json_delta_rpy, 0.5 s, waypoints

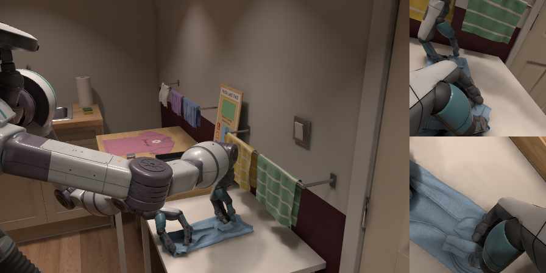R 797 21 837, 29 -56 -78, -32 70 -63, 24, tips 21 35 153, 31 79 155, 6 79 154. L 598 -100 831, 29 -69 -66, -94 -34 -5, 27, tips 21 -34 154, 30 -80 155, 6 -83 154. Base. Camera 564 -1111 1543, 12 94 -31, 99 -13 -1

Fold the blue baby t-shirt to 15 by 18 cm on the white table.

{"right": {"position": {"x": -0.5, "y": 2.9, "z": 4.7}, "rotation": {"roll": 2.8, "pitch": 1.6, "yaw": 0.1}, "grip": 0.26, "thumb": {"thumb_x": 0.1, "thumb_y": -1.1, "thumb_z": 0.0}, "index": {"index_x": -0.8, "index_y": 3.4, "index_z": 0.1}, "middle": {"middle_x": 0.0, "middle_y": 6.4, "middle_z": 0.2}}, "left": {"position": {"x": -1.0, "y": 1.1, "z": 2.9}, "rotation": {"roll": 1.2, "pitch": 0.5, "yaw": 0.1}, "grip": 0.24, "thumb": {"thumb_x": 0.1, "thumb_y": 0.7, "thumb_z": 0.1}, "index": {"index_x": -0.7, "index_y": -2.2, "index_z": -0.4}, "middle": {"middle_x": 0.0, "middle_y": 0.2, "middle_z": 0.7}}, "base": {"forward": -0.1, "left": 0.1, "turn_left": 0.0}}
